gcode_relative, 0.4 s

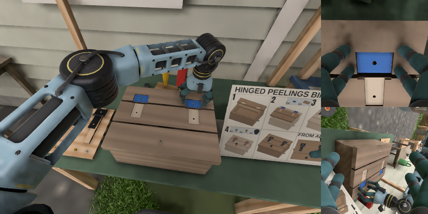R 273 -290 320, -8 82 -57, -20 54 82, 99, tips 19 -58 131, 19 58 131, -19 58 131, -19 -58 131. L 544 -71 170, 12 0 -99, 0 -100 0, 67, tips 19 42 131, 19 -42 131, -19 -40 131, -19 40 131. Base. Head 8 49. Camera 130 8 581, 65 9 -76, 14 -99 0

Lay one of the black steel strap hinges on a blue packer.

T1 G91 G1 X0.0 Y0.0 Z0.0 A0.0 B0.0 C0.0 S99.8
T2 G91 G1 X-0.5 Y8.1 Z14.9 A0.0 B0.0 C0.0 S73.4
T2 M100 (thumb) 0.0 3.5 0.1
T2 M100 (index) 0.0 -3.1 0.0
T2 M100 (middle) 0.0 -4.0 0.0
T2 M100 (ring) 0.0 3.5 0.0
